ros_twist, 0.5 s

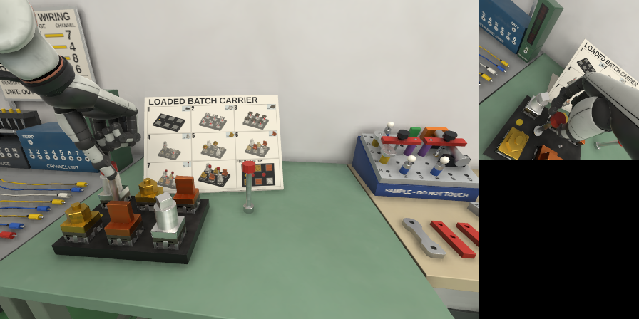R 544 -78 982, 2 -1 -100, 100 5 2, 0, tips 2 52 177, 39 82 177, 9 63 99, -14 58 88, -31 58 79. Base. Camera 160 -420 1180, 91 13 -40, 14 -99 -1

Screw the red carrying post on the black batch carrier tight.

twist: {linear: {x: 0.000, y: 0.000, z: 0.000}, angular: {x: 0.00, y: 0.00, z: 0.00}}
gripper: {position: 0.000}
thumb: {thumb_x: 0.017, thumb_y: -0.009, thumb_z: -0.002}
index: {index_x: -0.015, index_y: 0.010, index_z: -0.001}
middle: {middle_x: 0.000, middle_y: 0.000, middle_z: 0.000}
ring: {ring_x: 0.000, ring_y: 0.000, ring_z: 0.000}
little: {little_x: 0.000, little_y: 0.000, little_z: 0.000}
cmd_vel: {linear: {x: 0.000, y: 0.000}, angular: {z: 0.000}}
